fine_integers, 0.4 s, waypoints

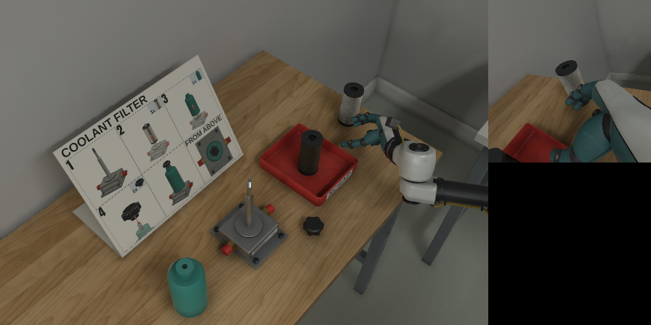R 463 -580 947, 83 -16 -54, -19 -98 0, 70, tips 15 4 125, 24 89 126, 6 89 125, -10 40 66, -21 40 59. Base. Camera 494 368 1945, 16 -61 -78, -96 -26 0
46332,-58024,94701,26650,-2526,14596,6974,1486,431,12451,2411,8881,12558,617,8927,12546,-1012,3994,6587,-2121,3954,5909,0,0,0

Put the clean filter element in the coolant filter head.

41130,-69122,94074,25717,-4499,14148,6956,1494,426,12451,2407,8902,12557,611,8888,12549,-1017,3985,6582,-2089,3959,5918,-18,-2,-1
